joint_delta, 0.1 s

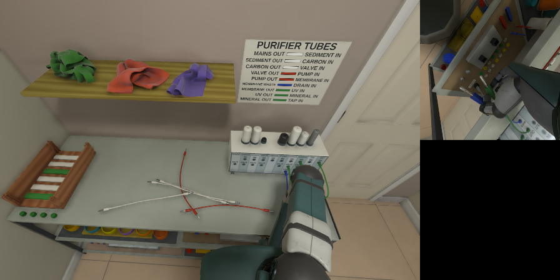R joints 25 100 126 -85 -101, 265 -135 770, 29 -79 -55, 57 60 -56, 11, tips 17 28 107, 17 65 108, 6 43 74. Torso joints 844. Base. Head 2 48. Camera 19 176 1794, 67 2 -74, 4 -100 0

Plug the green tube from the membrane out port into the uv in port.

R500500500500500501t500500500i500500499m500500500 B500500500
